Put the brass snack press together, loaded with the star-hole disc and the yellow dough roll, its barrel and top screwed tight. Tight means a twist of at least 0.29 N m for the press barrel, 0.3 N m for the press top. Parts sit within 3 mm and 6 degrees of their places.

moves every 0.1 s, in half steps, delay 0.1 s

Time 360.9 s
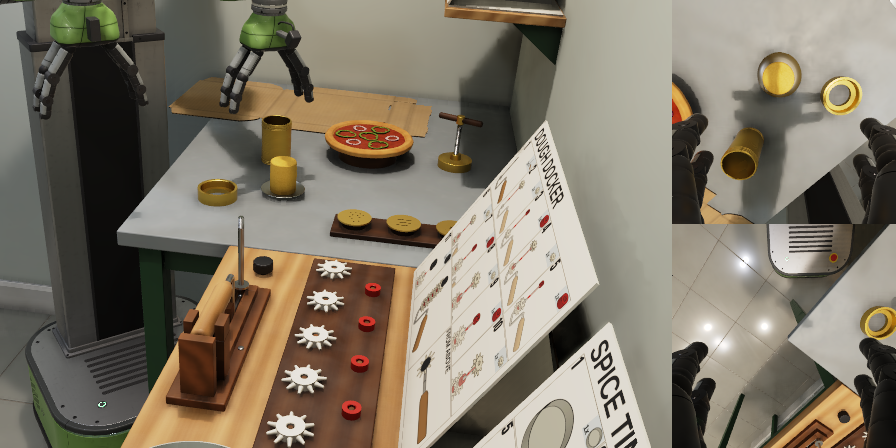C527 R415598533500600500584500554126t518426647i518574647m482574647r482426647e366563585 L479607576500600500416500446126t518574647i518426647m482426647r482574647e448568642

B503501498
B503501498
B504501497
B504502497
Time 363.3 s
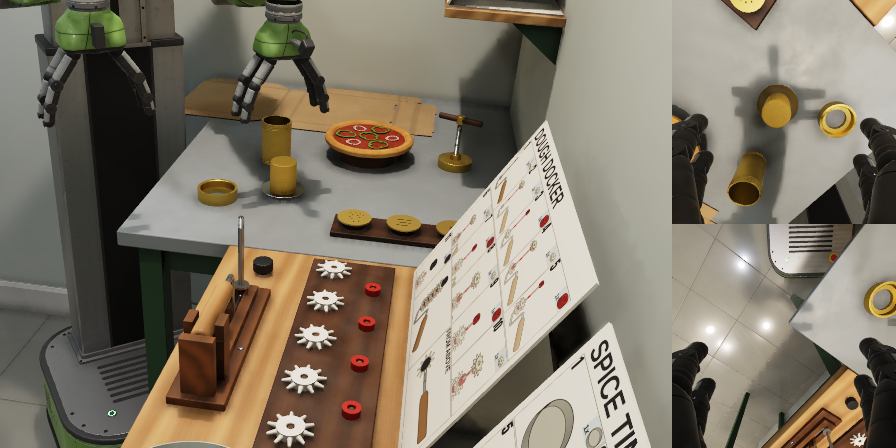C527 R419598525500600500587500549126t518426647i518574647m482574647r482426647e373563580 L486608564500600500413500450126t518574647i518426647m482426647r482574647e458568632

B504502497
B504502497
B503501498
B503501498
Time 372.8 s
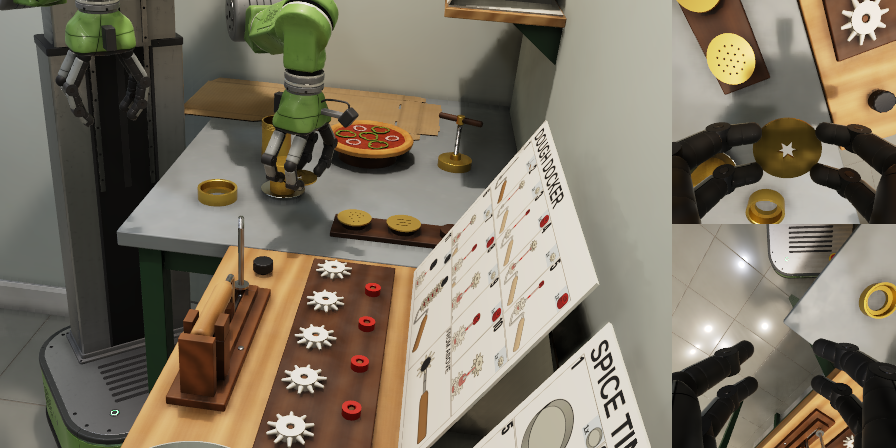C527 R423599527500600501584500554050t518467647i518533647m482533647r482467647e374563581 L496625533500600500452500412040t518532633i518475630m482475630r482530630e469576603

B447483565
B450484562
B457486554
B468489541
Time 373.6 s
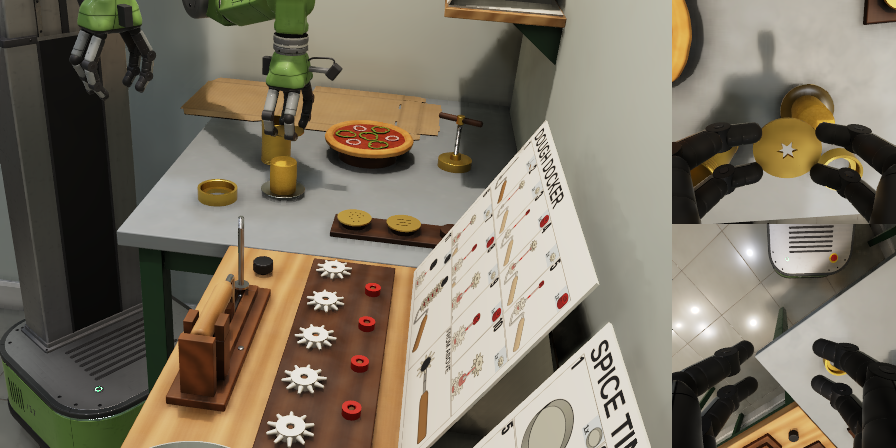C527 R419598552500600500569500572050t518467647i518533647m482533647r482467647e360563592 L489624575501600500475500403040t518532633i518475630m482475630r482530630e447576638

hold
L493496505500500500500
L491494505t500499500
hold
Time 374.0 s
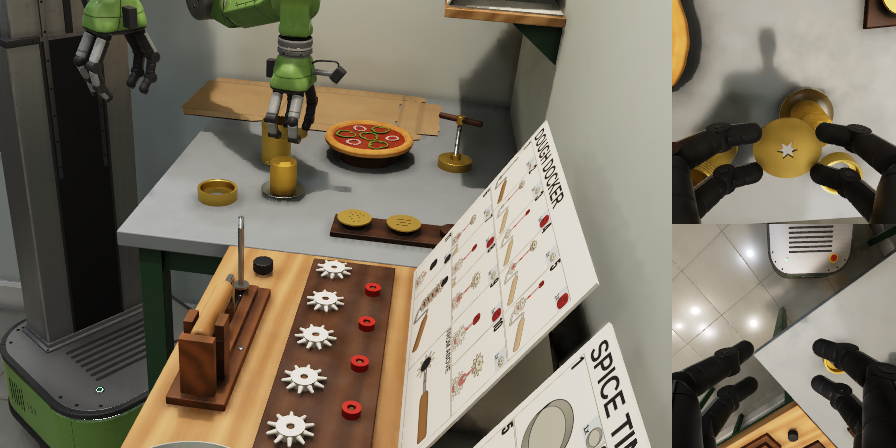C527 R420598552500600500569500572050t518467647i518533647m482533647r482467647e360563592 L490624575500600500475500403040t518532633i518475630m482475630r482530630e447576638

hold
hold
hold
R499504486500486500500 L484498496
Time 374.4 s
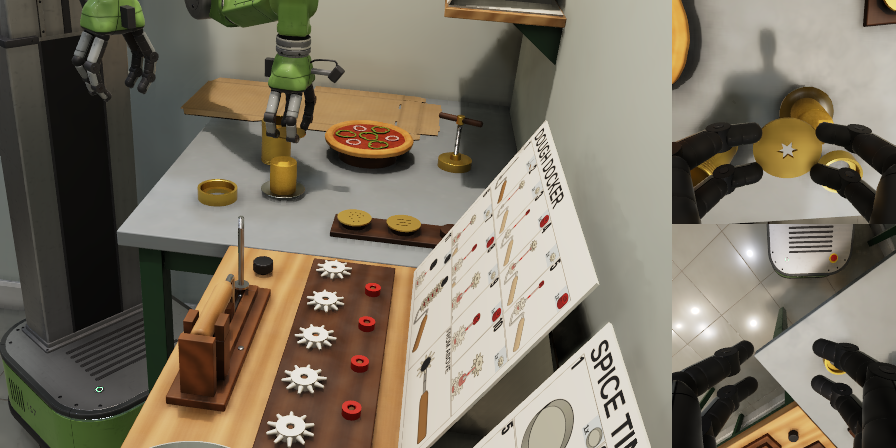C527 R420598552500600500569500572050t518467647i518533647m482533647r482467647e360563592 L490624575500600500475500403040t518532633i518475630m482475630r482530630e447576638

R499510468500468500500 L465498489
R502520436500444500500e533512475 L434498473e492500499
R505528406500426500500 L409498461e475502491
R507534388500416498500e529504473 L392500451e471508487
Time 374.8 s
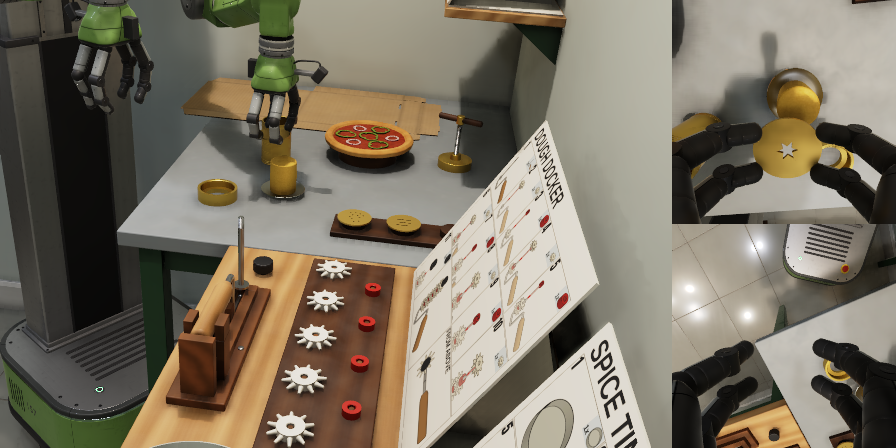C527 R421601542499600501544500590050t518467647i518533647m482533647r482467647e364564589 L480624571500600500475500403040t518532633i518475630m482475630r482530630e444577638

R507532388498416498500e541500446 L388506449e483504490
R505524410498430498500 L404524458
R502516442496450500500 L428540471
R501508474496472500500 L459536486
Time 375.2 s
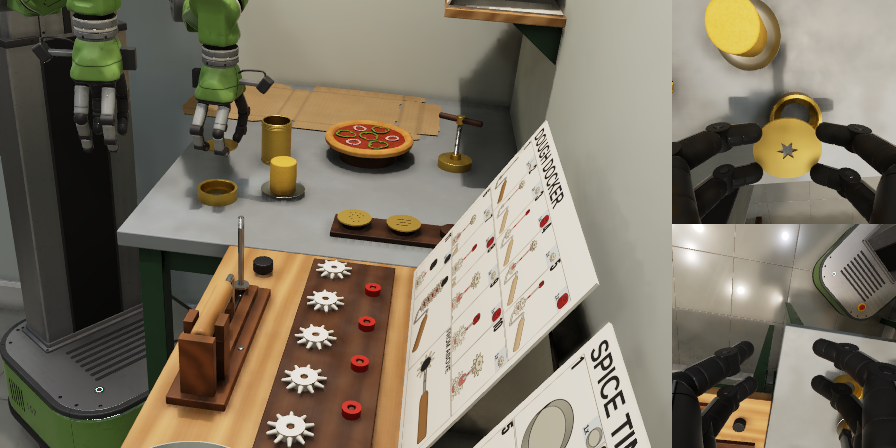C527 R422608521500600502491498600050t518467647i518533647m482533647r482467647e373564578 L459628561501600501475501403040t518532633i518475630m482475630r482530630e438578635

L482524496
L496510502
hold
L500500502
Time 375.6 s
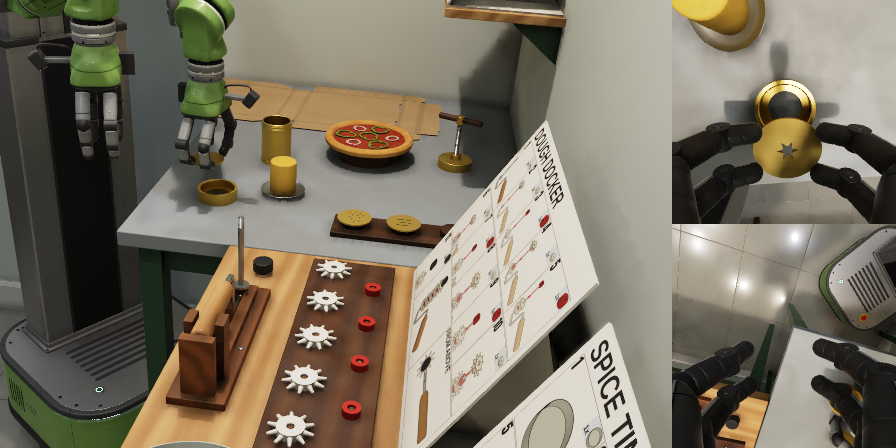C527 R422608519500600500483500599050t518467647i518533647m482533647r482467647e374564576 L455632560500600500475500403040t518532633i518475630m482475630r482530630e436580634

hold
L502500500
L512502499
L522506498
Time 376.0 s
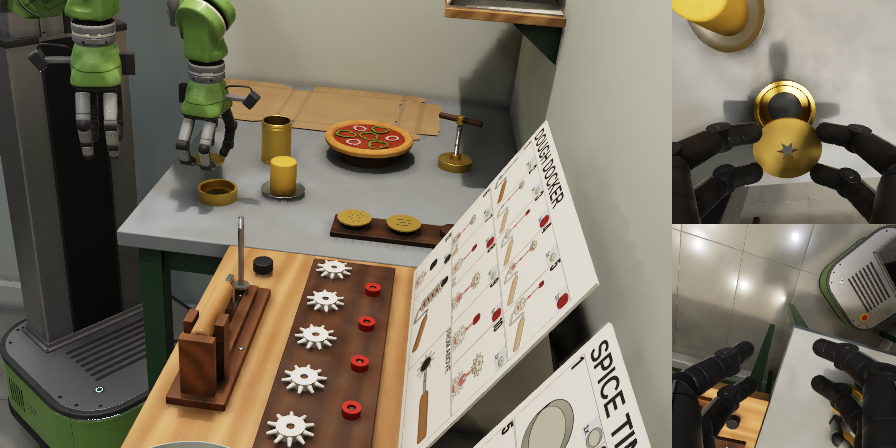C527 R422609519500600500483500599050t518467647i518533647m482533647r482467647e374564576 L455633560500600500475500403040t518532633i518475630m482475630r482530630e437580634

L520518498
L514534499
L506542503
L502540502
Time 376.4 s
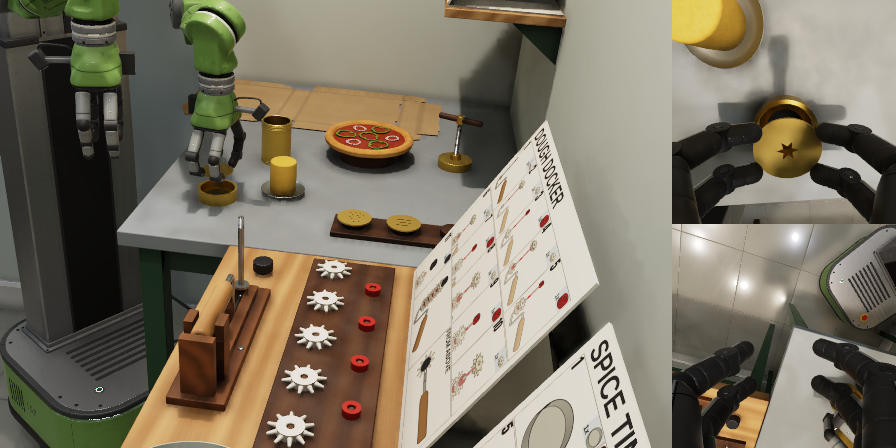C527 R422609519500600500483500599050t518467647i518533647m482533647r482467647e374564576 L459638559500600500475500403040t518532633i518475630m482475630r482530630e438581633

L498530504
L498518502i500504498m500504498r500495498
Lt500499500i500501500m500501500r500498500
L500500502t500501501i500499500m500499500r500501500
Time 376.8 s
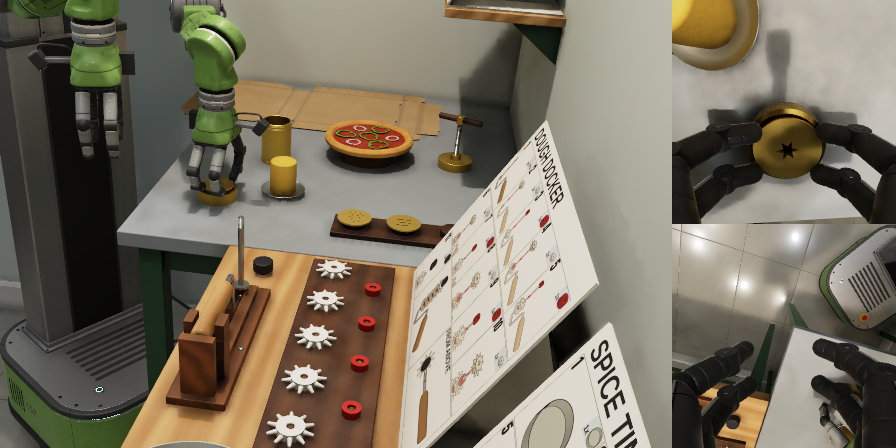C527 R422609519500600500483500599050t518467647i518533647m482533647r482467647e374564576 L459644559500600500475500403040t518532633i518476630m482475630r482530630e438583633

Lt500502502i500498500m500498500
Lt500502503i500498500m500498500r500503501
Lt500503504i500498500m500498500
hold
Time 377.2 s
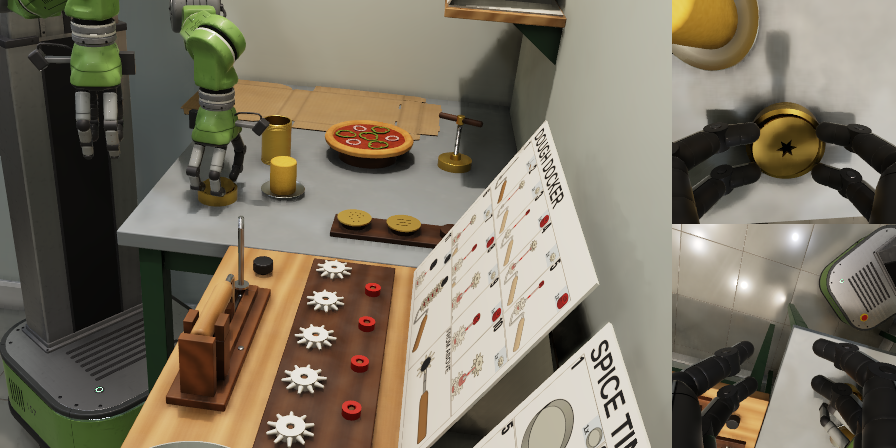C527 R422609519500600500483500599050t518467647i518533647m482533647r482467647e374564576 L459644559500600500475500403042t518532635i518474630m482473630r482532631e438583633

Lt500504502
hold
Lt500505501
Lt500504500
Lt500503499
L500500502t500502499
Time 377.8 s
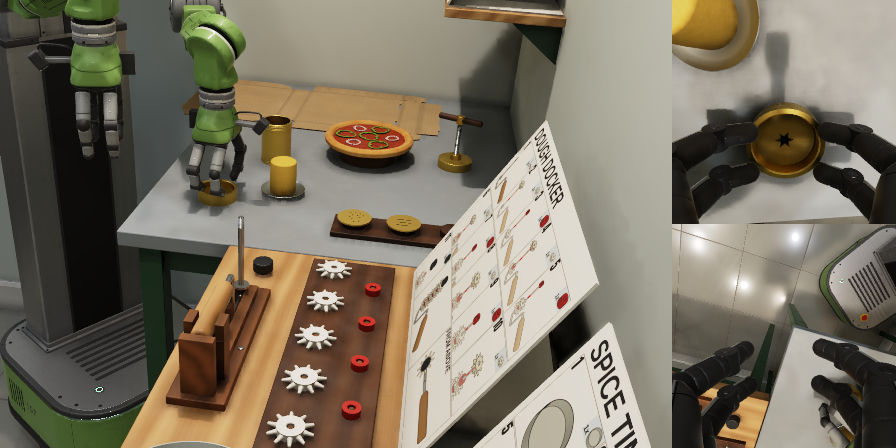C527 R422609519500600500483500599050t518467647i518533647m482533647r482467647e374564576 L459644559500600499475499403045t518534635i518473630m482472630r482533632e438583634

L500484502t500503499
L500464502
L498452502t500498499i500495501m500495501
L498454504t500496499i500495502m500495502
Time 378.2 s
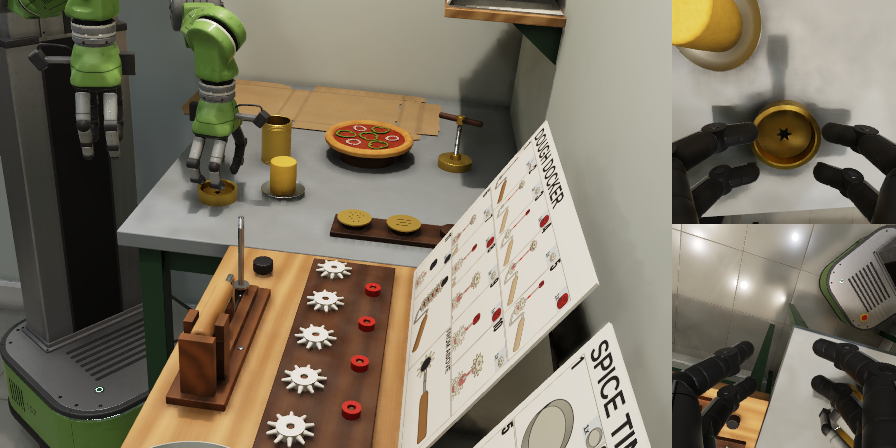C527 R422609519500600500483500599050t518467647i518533647m482533647r482467647e374564576 L459639559500600500475500403048t518537634i518472630m482472630r482533632e438582633

L498470502
L500488502t500498499i500498501
hold
hold
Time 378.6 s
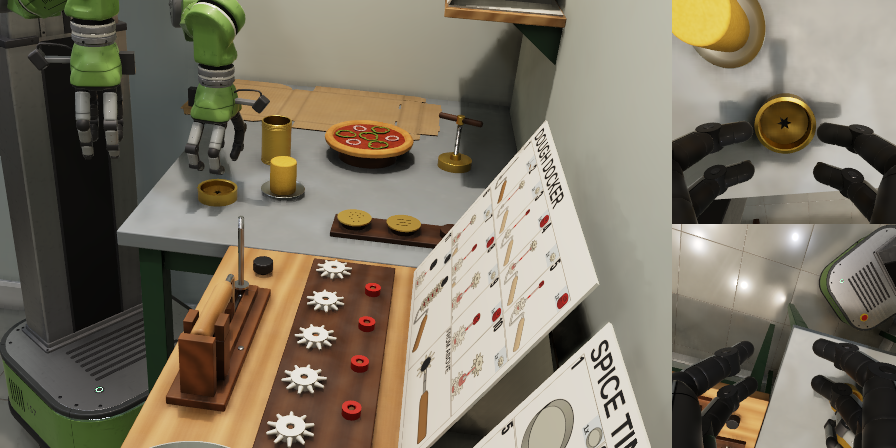C527 R422609519500600500483500599050t518467647i518533647m482533647r482467647e374564576 L459634559500600500475500403049t518533633i518468632m482468632r482533632e438580633

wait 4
Lt500502502i500498502m500498502r500502503
Lt500510508i500489509m500489509r500511510
Lt500524514i500474515m500474515r500525515
Lt500531512i500468512m500468512r500532512
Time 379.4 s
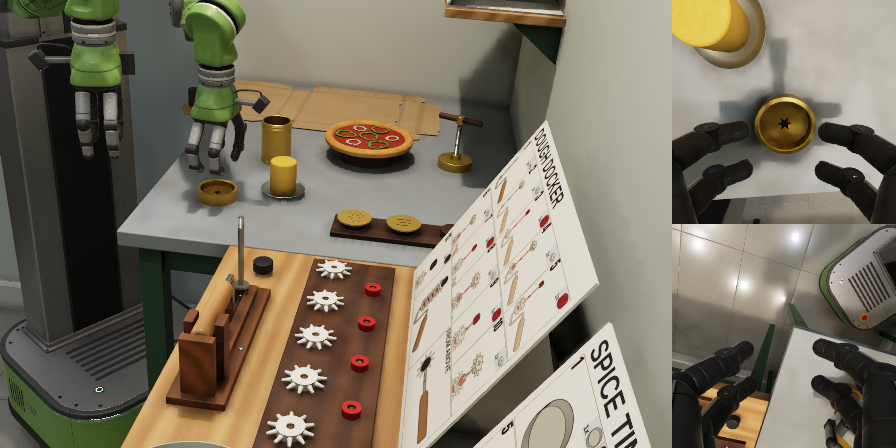C527 R422609519500600500483500599050t518467647i518533647m482533647r482467647e374564576 L459634559500600500475500403056t518536636i518464635m482464635r482537636e438580633

Lt500525506i500473505m500473505r500527505
Lt500516500i500484500m500484500r500516500
Lt500509499
hold
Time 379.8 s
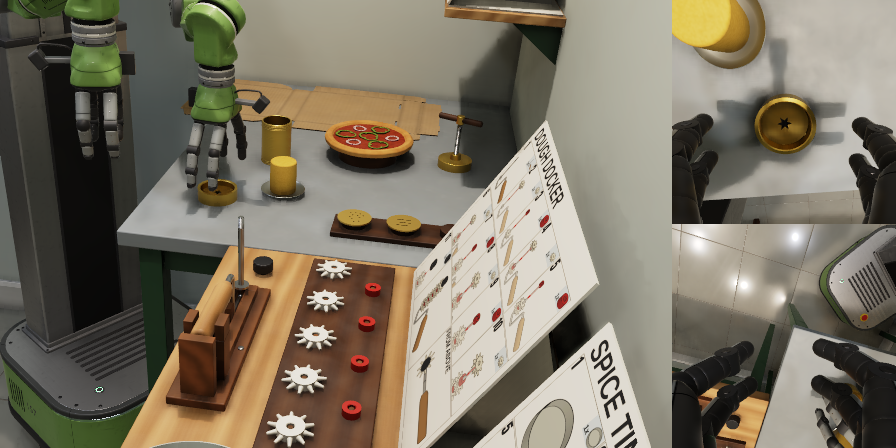C527 R422609519500600500483500599050t518467647i518533647m482533647r482467647e374564576 L459634559500600500475500403125t518569647i518428647m482428647r482572647e438580633

hold
hold
R511502511 L513482511t500492500i500506500m500506500r500494500
R528504525 L530460525t500487500i500512500m500512500r500488500
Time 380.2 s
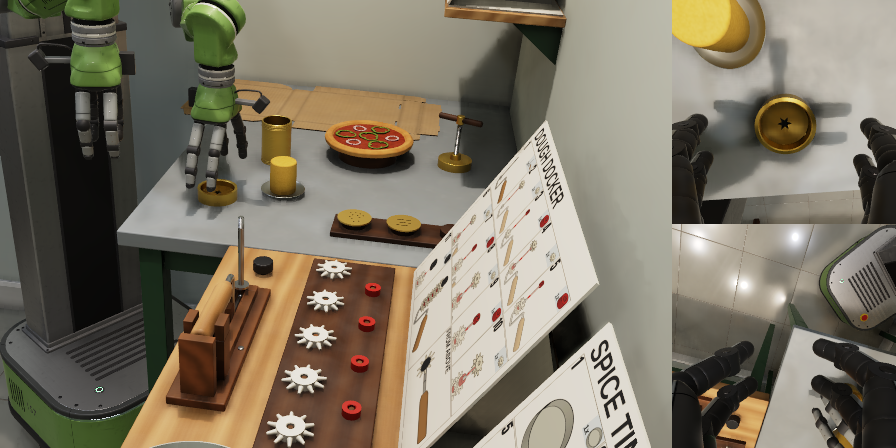C527 R422609519500600500483500599050t518467647i518533647m482533647r482467647e374564576 L459634559500600500475500403126t518574647i518426646m482426646r482574647e438580633

R554508543 L556430546t500489500i500512500m500512500r500489500
R578514562 L578410562t500492500i500511500m500511500r500489500
R597520576 L595414578t500495500i500511500m500511500r500489500
R604522583 L600436588t500495500i500511500m500511500r500489500
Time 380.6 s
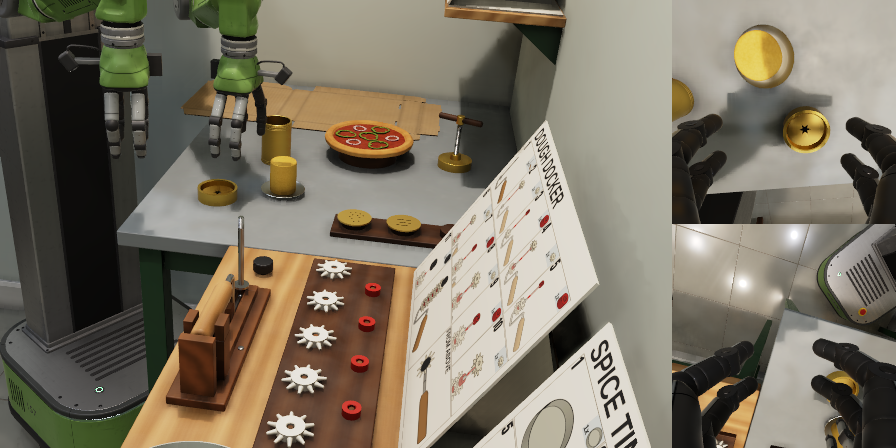C527 R433611527499600500483500599050t518467647i518533647m482533647r482467647e378566577 L470621567500600499475499403104t518560647i518440647m482440647r482561647e440576637

R608524585 L601464594t500495500i500511500m500511500r500489500
R608524585 L597486596t500493500i500504500m500505500r500490500
R606524583 L593498599t500492500i500504500m500505500r500496500
R606524583 L588500603t500492500i500504500m500504500r500497500
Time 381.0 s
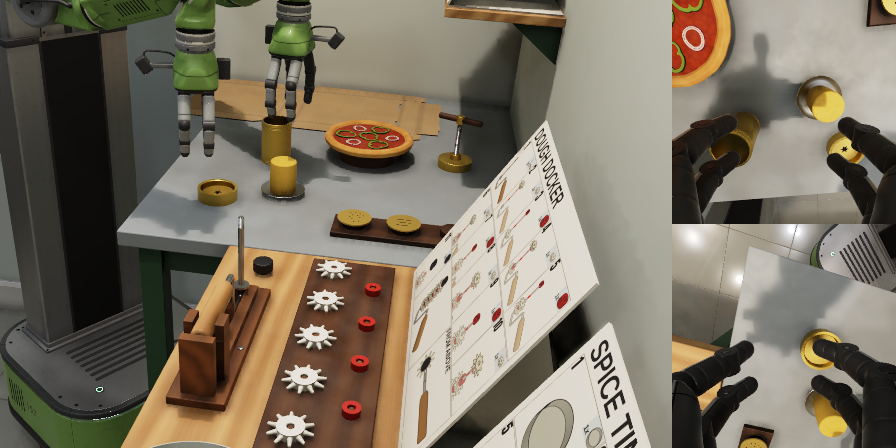C527 R456616544498600500483500599050t518467647i518533647m482533647r482467647e389569578 L491612586500600499475499403085t518553647i518452647m482452647r482547647e445571644

R604522583e573492513 L582500604t500502500r500497500
R601518578 L580498608t500499500i500510499m500510499r500489499
R582514566 L577500614t500498500i500501500m500501500r500499500
R562510548 L573500614t500499500i500499500m500499500
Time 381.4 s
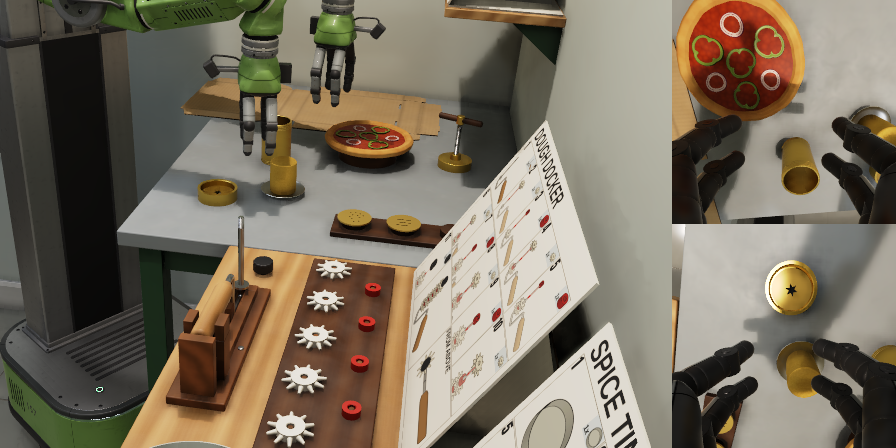C527 R479621561498600500483500599050t518467647i518533647m482533647r482467647e405567580 L510612608500600499475499403076t518549647i518457647m482457647r482542647e448569650

R533506527 L567498615t500496499
R513500511 L563498617m500498500
L555498612
L546498601
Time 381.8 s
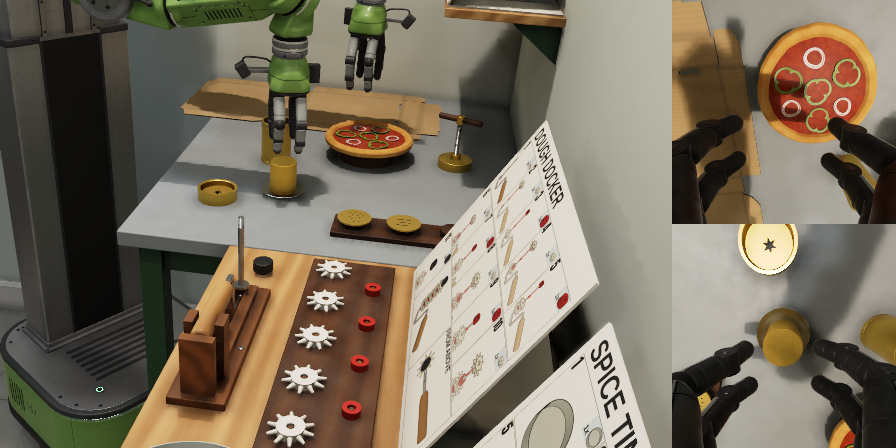C527 R488623568499600500483500599050t518467647i518533647m482533647r482467647e412566582 L525612632499600499475499403072t518544646i518456647m482457647r482543647e454567655

L531498573
L518498544
L506498519
hold
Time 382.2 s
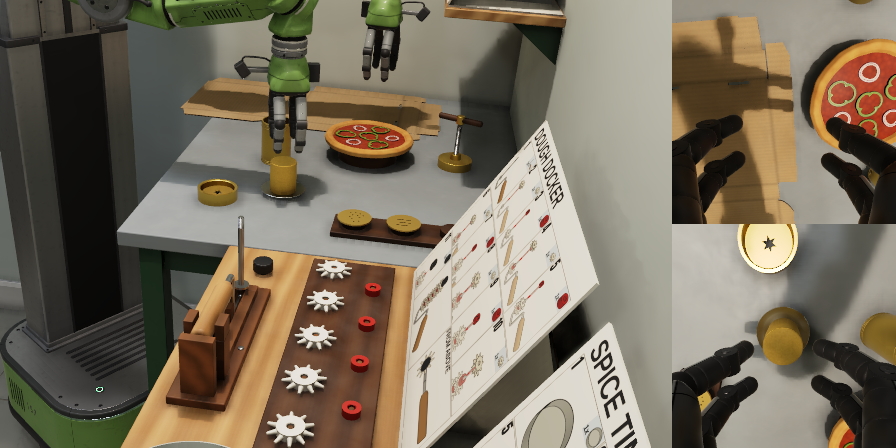C527 R488623568500600500483500599050t518467647i518533647m482533647r482467647e412566582 L533612648500600499475499403071t518544646i518456647m482456647r482543647e458565659

R496500500 L498498500
hold
hold
hold
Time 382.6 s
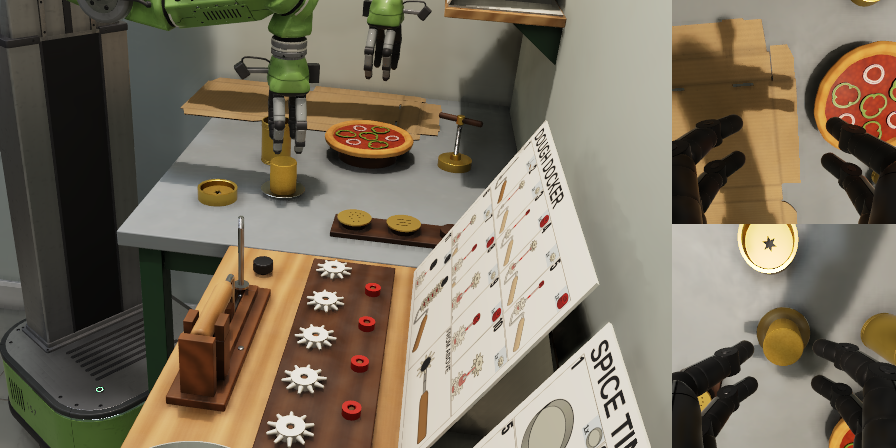C527 R488623568500600500483500599050t518467647i518533647m482533647r482467647e412566582 L534612649500600500475500403071t518544646i518456647m482456647r482543647e458565659

L496498500
L494498497
hold
hold
hold
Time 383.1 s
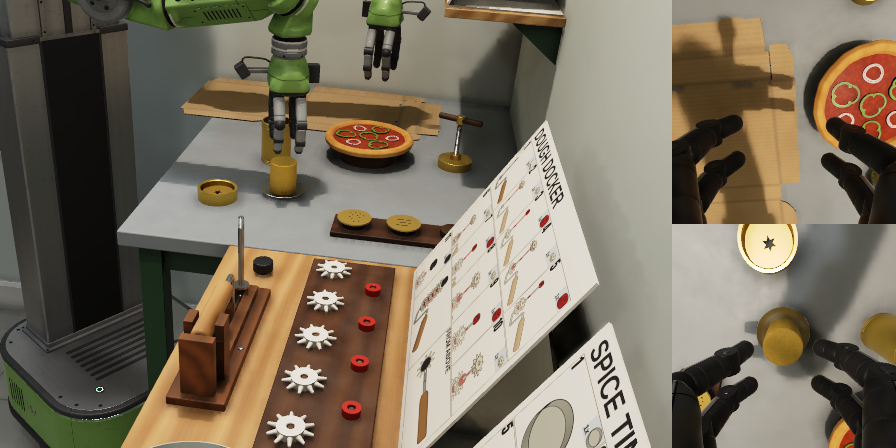C527 R488623568500600500483500599050t518467647i518533647m482533647r482467647e412566582 L533612649500600500475500403071t518544646i518456647m482456647r482543647e458565659

R494510497
R492524497
R492544497
R494558497t500503500i500497500m500497500r500503500
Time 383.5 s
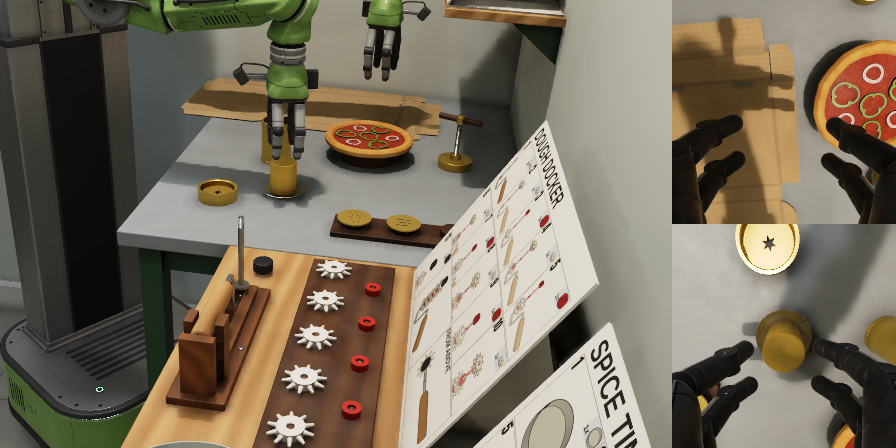C527 R487627567499600500483500599050t518467647i518533647m482533647r482467647e412567582 L533612649500600500475500403071t518544646i518456647m482456647r482543647e458565659

R496552500t500508500i500491500m500491500r500509500
R498536500t500512500i500488500m500488500r500512500
R498518502t500504499i500494499m500494499r500506499
Rt500501500i500498500m500498500r500502500
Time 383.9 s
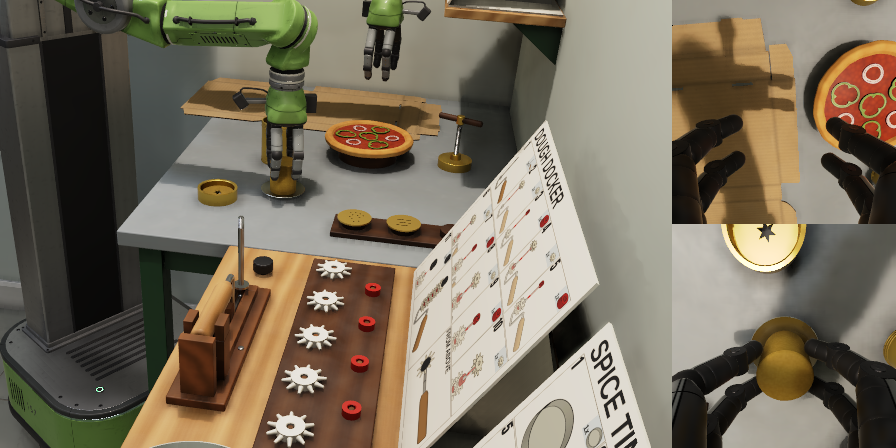C527 R487637567499600500483500599032t518476647i518524647m482525647r482476647e412570582 L533612649500600500475500403071t518544646i518456647m482456647r482543647e458565659

Rt500503499i500496499m500496499r500504499
Rt500506499i500493498m500493498r500507498
Rt500504500i500494499m500494499
Rr500506499
Rt500503499m500495499
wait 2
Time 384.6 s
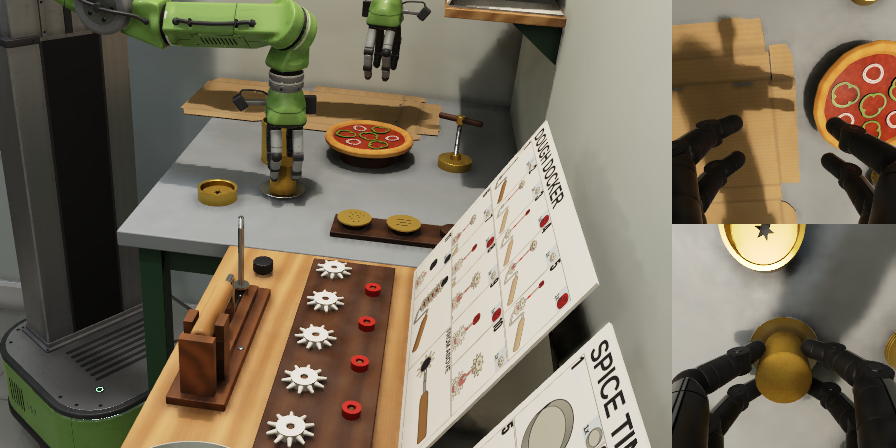C527 R487637567500600500483500599029t518477646i518522646m482523646r482477647e411571582 L533612649500600500475500403071t518544646i518456647m482456647r482543647e458565659

hold
hold
R496498498
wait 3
R496482500
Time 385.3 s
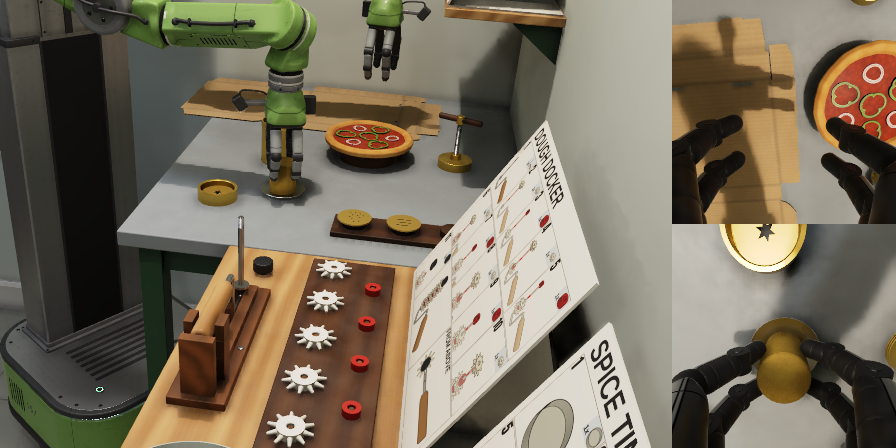C527 R487637567500600500483500599028t518478646i518522646m482523646r482478647e411571582 L533612649500600500475500403071t518544646i518456647m482456647r482543647e458565659

R492462497
R475442491
R451434485m500495499
R424452476
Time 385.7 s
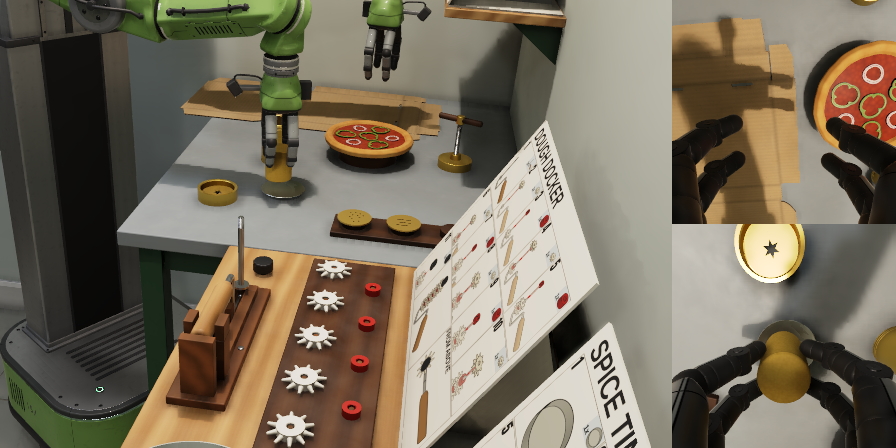C527 R484628566500600500483500599028t518478646i518521646m482522646r482478647e409570582 L533612649500600500475500403071t518544646i518456647m482456647r482543647e458565659

R407476469
R414494474
R436498480
R465500489
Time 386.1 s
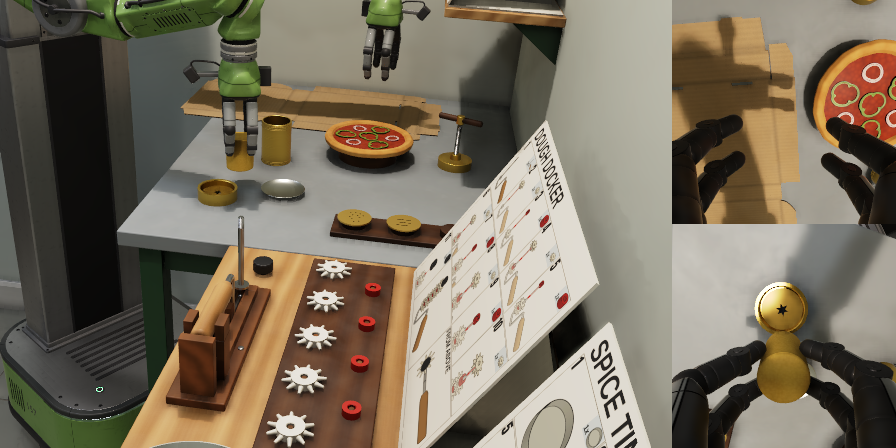C527 R467624561501600500483500599028t518478646i518521646m482522646r482478647e394573582 L533612649500600500475500403071t518544646i518456647m482456647r482543647e458565659

hold
R498500500
Rr500505498
hold
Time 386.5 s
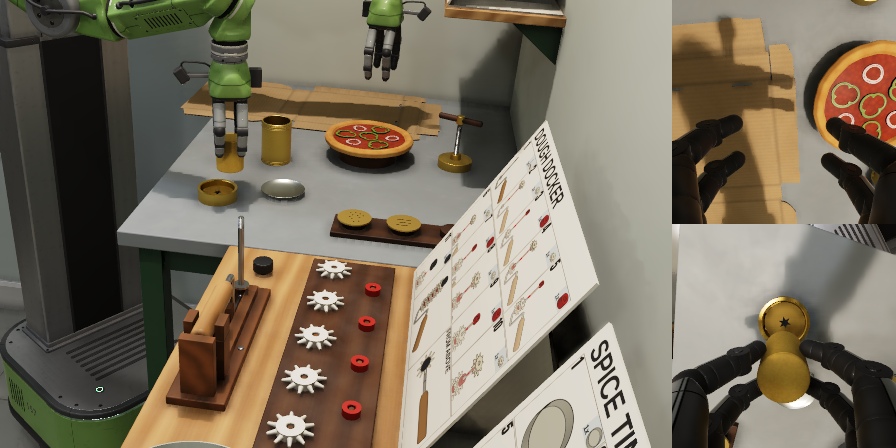C527 R464624559500600500483500599028t518478646i518521646m482522646r482478647e391573582 L533612649500600500475500403071t518544646i518456647m482456647r482543647e458565659

hold
R482500498
R472504495
R470514495
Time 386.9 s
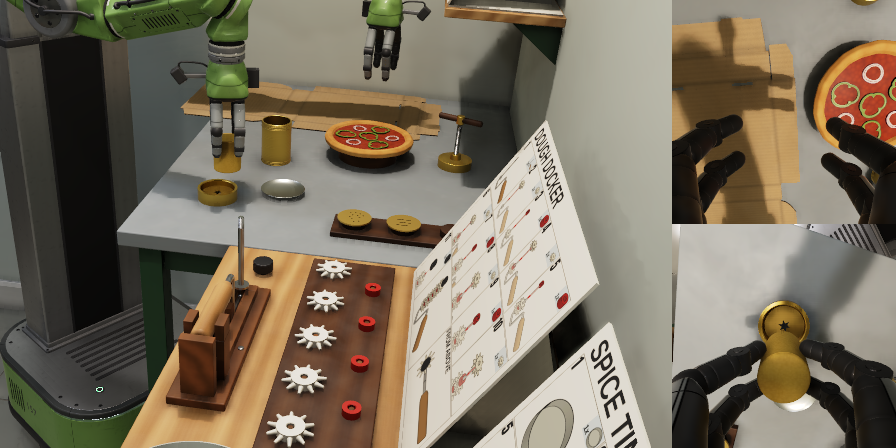C527 R462624559500600500483500599028t518478646i518521646m482522646r482478646e390574582 L533612649500600500475500403071t518544646i518456647m482456647r482543647e458565659

R476526498
R486538499r500504499
R494544499
R498534500
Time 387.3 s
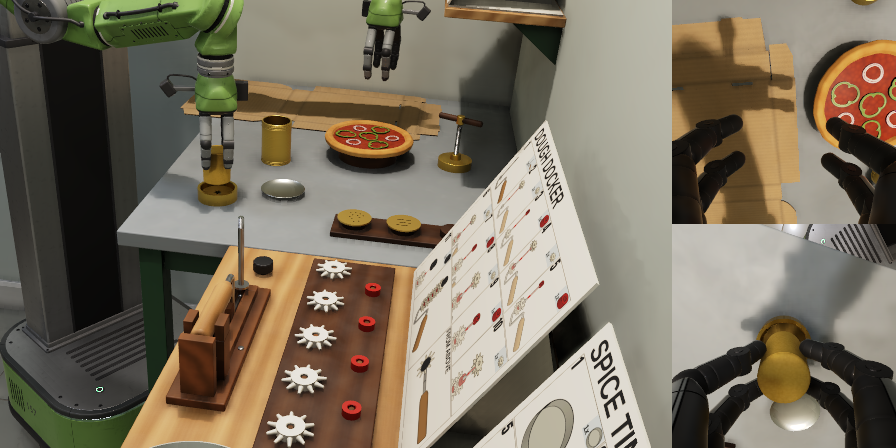C527 R458631559499600500483500599028t518478646i518521646m482522646r482478646e386577583 L533612649500600500475500403071t518544646i518456647m482456647r482543647e458565659

R498522500i500497499m500496499r500503500
R498510500t500501500i500499500m500499500r500501500
Rt500499500i500501500m500501500r500499500
Rt500498500i500502500m500502500
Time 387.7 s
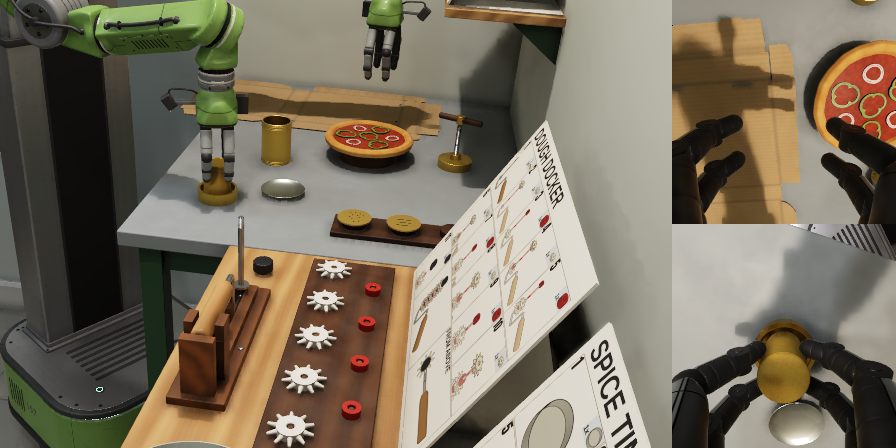C527 R459635559499600500483500599028t519478646i518522647m482522647r482477647e386579583 L533612649500600500475500403071t518544646i518456647m482456647r482543647e458565659

Rt500498500i500502500m500502500r500498500
Rt500497500i500503500m500503500r500498500
Rt500495500i500507500m500506500r500494500
Rt500494500i500507500m500507500r500494500
Rm500505500
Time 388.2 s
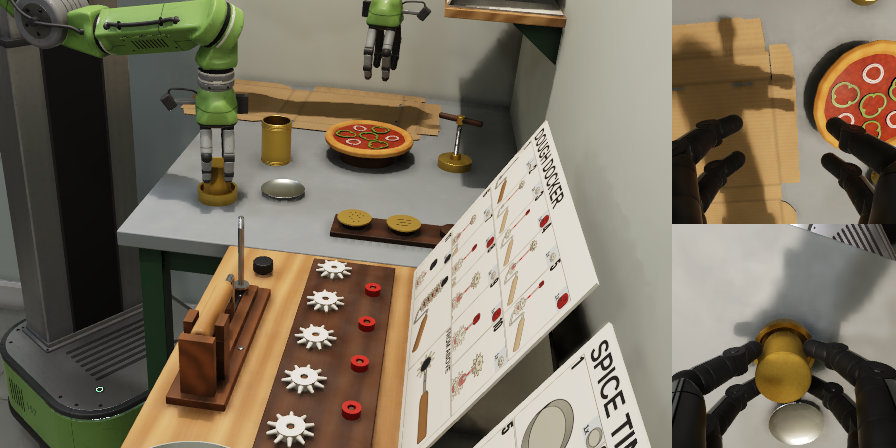C527 R459635559500600500483500599036t519473646i518526647m482526647r482474647e386579583 L533612649500600500475500403071t518544646i518456647m482456647r482543647e458565659

hold
hold
hold
R496480500
R498460502t500497500i500503500m500503500r500497500
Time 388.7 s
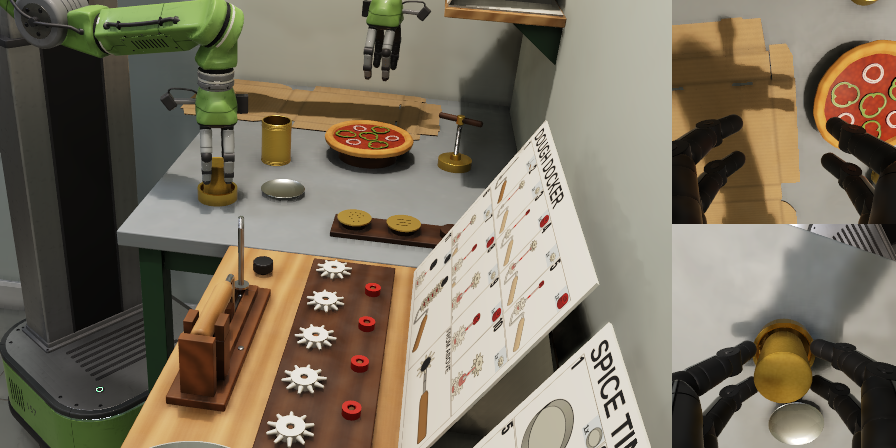C527 R459635559500600500483500599046t519469646i518531647m482531647r482470647e386579583 L533612649500600500475500403071t518544646i518456647m482456647r482543647e458565659

R501434506500494500500t500491500i500509500m500509500r500491500
R507420515500484500500r500491500
R518434540500462500500
R530460567500438500500i500503500e525466514
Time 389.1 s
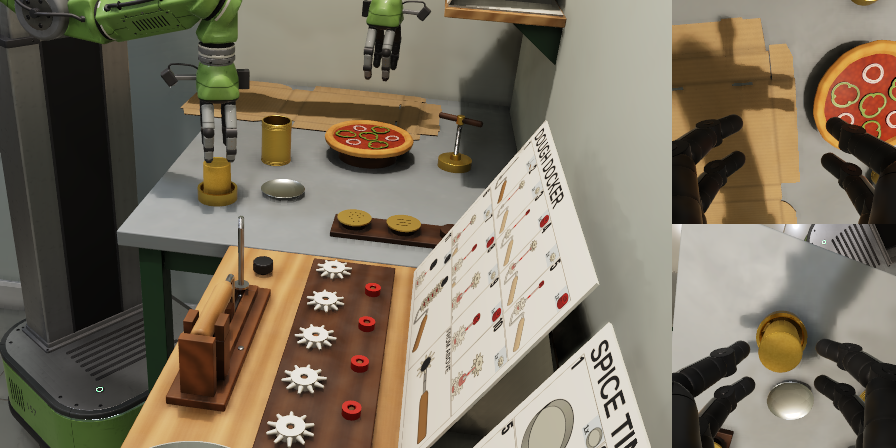C527 R459623560500600500478500597059t519462646i518537647m482537647r482463647e387574583 L533612649500600500475500403071t518544646i518456647m482456647r482543647e458565659

R545480593500418500500 Le502508500
R556492610500404500500m500501500
R559500620502398500500
R559498618502400500500
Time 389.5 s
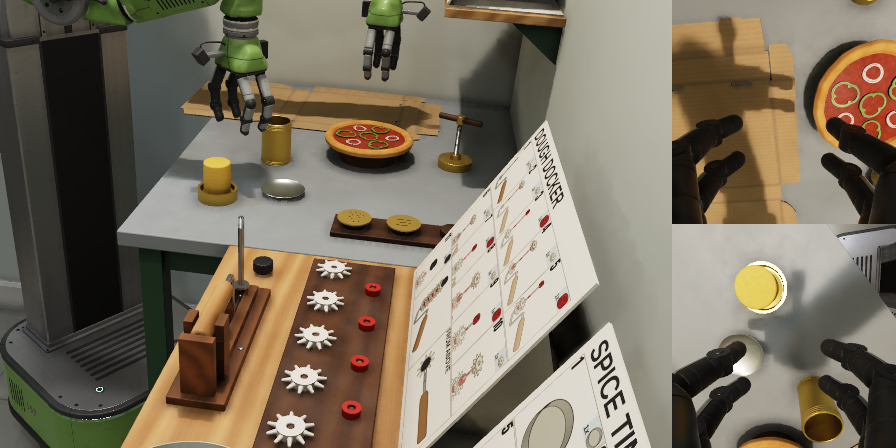C527 R469618578500600499429500570064t519460646i518540647m482539647r482460647e393569588 L533612649500600500475500403071t518544646i518456647m482456647r482543647e458567659

R550498603502410498500
R540498584502424498500
R523498554502450498500e526482521
R511498527502472498500e513488509
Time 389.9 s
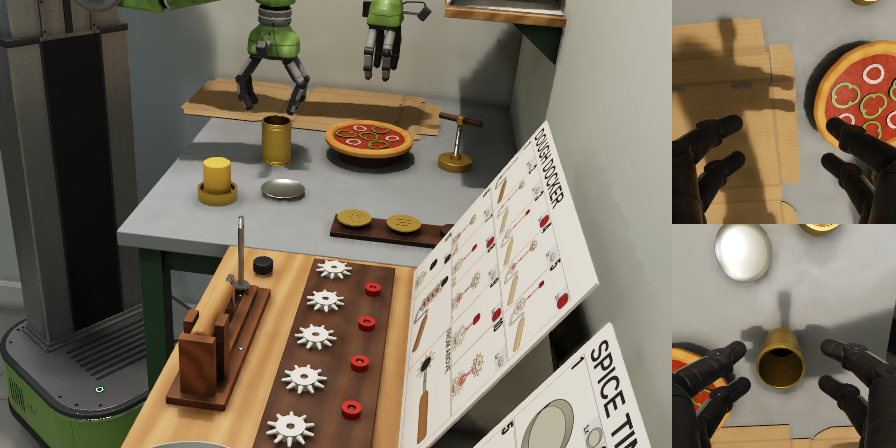C527 R480618600499600499401499511064t519460646i518540647m482540647r482460647e404564595 L533612649500600500475500403071t518544646i518456647m482456647r482543647e458566659

R503498508e504496502
R498500502500498498500
hold
hold
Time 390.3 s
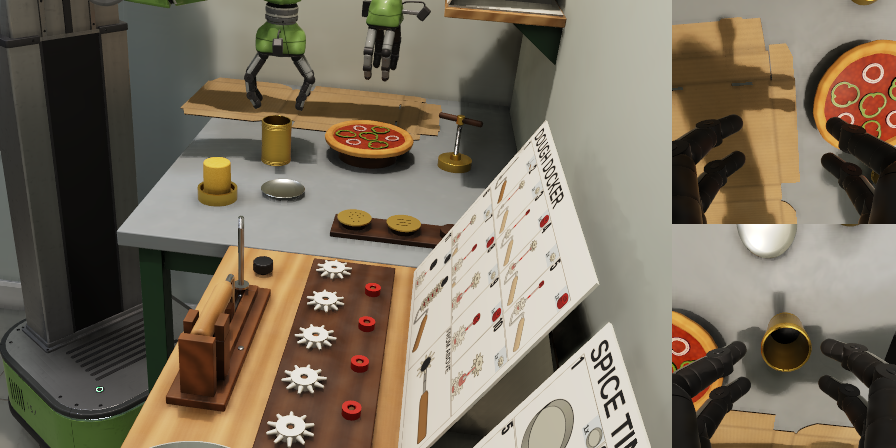C527 R482618604499600500400499499064t519460646i518540647m482540647r482460647e406562596 L533612649500600500475500403071t518544646i518456647m482456647r482543647e458566659

R494510499
R492526497
R494544497
R496554498t500503500i500497500m500497500r500503500
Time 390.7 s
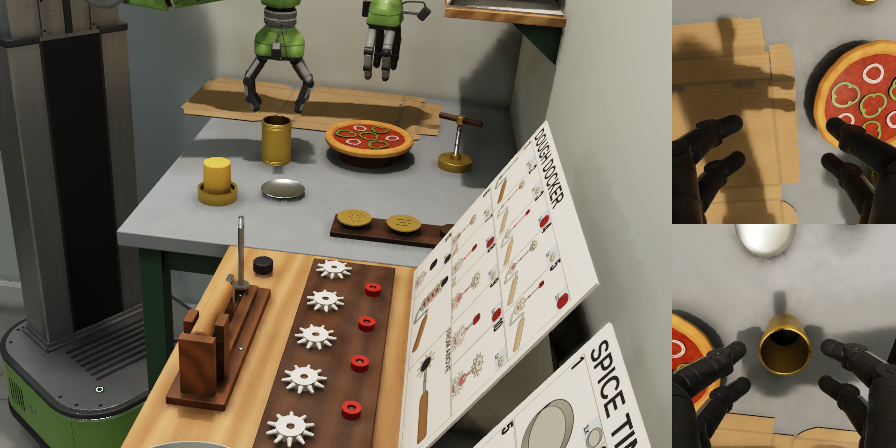C527 R482620604500600500400500499064t519460646i518540647m482540647r482460647e405564596 L533612649500600500475500403071t518544646i518456647m482456647r482543647e458566659

R496548500t500508500i500492500m500492500r500508500
R496532500t500512500i500488500m500488500r500512500
R498512500t500502500i500496500m500496500r500504500
Rt500511498i500483496m500483496r500517496
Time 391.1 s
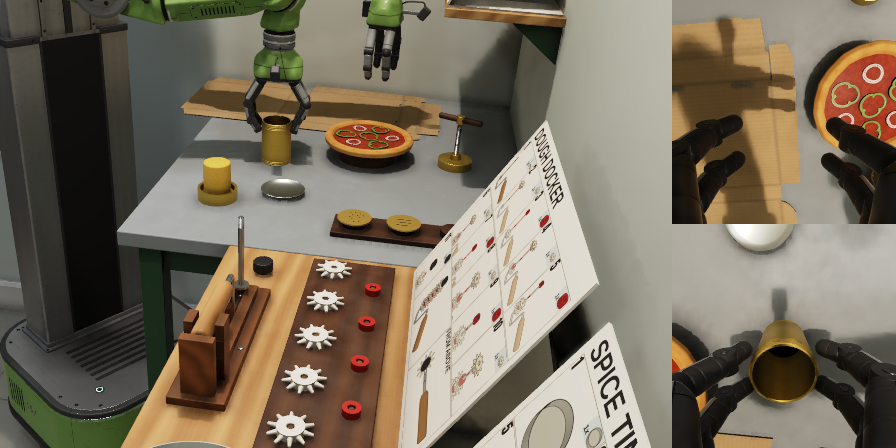C527 R481630604499600500400499499050t519468646i518533647m482533647r482467647e405568596 L533612649500600500475500403071t518544646i518456647m482456647r482543647e458566659

Rt500520494i500470490m500470490r500530490
Rt500527490i500462483m500461483r500539483
R498498500t500523491i500467486m500465485r500536485
Rt499520493i500470488m500469488r500532488
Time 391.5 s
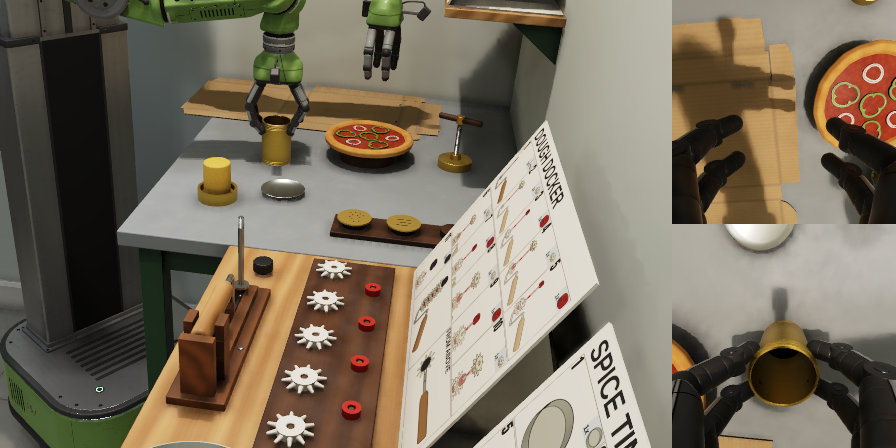C527 R481631604500600500400500499038t519473645i518527646m482528646r482471646e405568596 L533612649500600500475500403071t518544646i518456647m482456647r482543647e458566659

Rt499518494i500473490m500472490r500529490
Rt499517495i500475491m500473491r500527491
Rt499516495m500474491r500526491
Ri500476492m500475492r500525492
R496488500t499515495i500477492m500476492
R496472498500498500500i500478493
R489444485500482500500t499515496r500524493
R475412463500460500500
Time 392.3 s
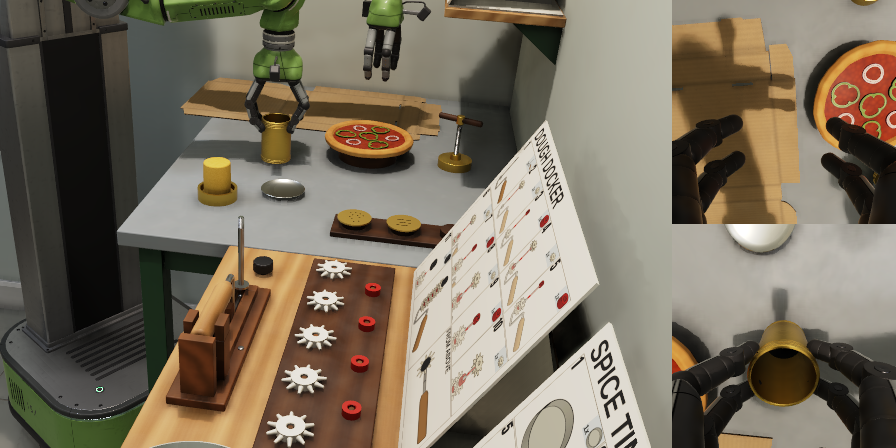C527 R481628604500600500400500498039t519472646i518527646m482529646r482471646e404567596 L533612649500600500475500403071t518544646i518456647m482456647r482543647e458566659

R460400438500434500500r500525492
R442410412500408500500
R432438395500392502500i500479493m500477493r500525492
R430468389500388502500e449486469
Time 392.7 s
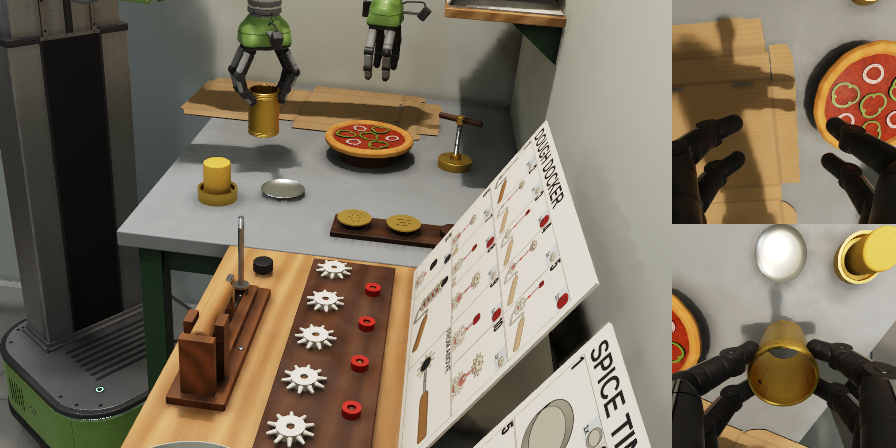C527 R474610591501600500411501454040t519472646i518527646m482528646r482471646e397560591 L533612649500600500475500403071t518544646i518456647m482456647r482543647e458566659

R430490389500386502500m500478493r500524492e455510471
R432496391498388502500
R441496406498402502500
R454498431498428502500t500514495
